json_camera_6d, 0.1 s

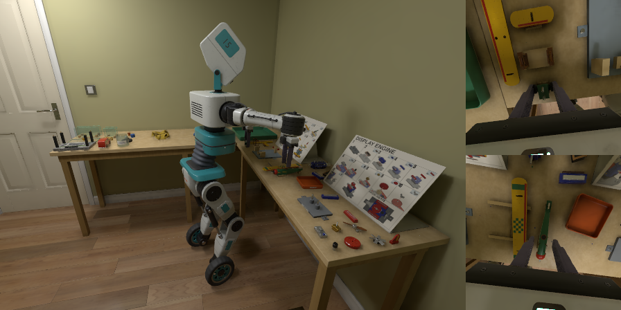R 308 46 1226, -2 93 36, 22 36 -91, 48. L 115 -85 1711, -2 93 36, 22 36 -91, 48. Base. Camera 563, 2 -93 -36
{"right": {"position": [0.308, 0.046, 1.226], "rotation": [0.975, -0.067, 0.212, 0.222, 0.358, -0.907], "gripper": 0.048}, "left": {"position": [0.115, -0.085, 1.711], "rotation": [0.976, -0.063, 0.208, 0.216, 0.358, -0.908], "gripper": 0.048}, "base": [0.000, 0.000, 0.000]}

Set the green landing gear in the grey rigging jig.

{"right": {"position": [0.308, 0.046, 1.226], "rotation": [0.975, -0.067, 0.212, 0.222, 0.358, -0.907], "gripper": 0.048}, "left": {"position": [0.117, -0.103, 1.703], "rotation": [0.976, -0.064, 0.207, 0.216, 0.359, -0.908], "gripper": 0.040}, "base": [0.000, 0.000, 0.000]}
